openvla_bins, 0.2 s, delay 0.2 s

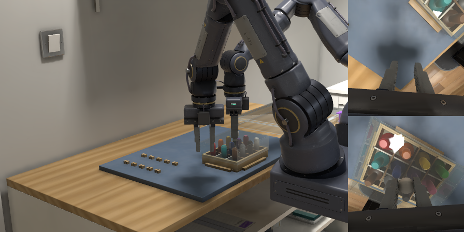R 190 53 1614, 4 97 25, 16 -26 95, 25. L 88 88 1467, 4 97 25, 100 -2 -9, 28. Base. Camera 575, -4 -97 -25

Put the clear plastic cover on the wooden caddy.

128 128 128 128 128 128 97 128 128 128 128 128 128 65 128 128 128
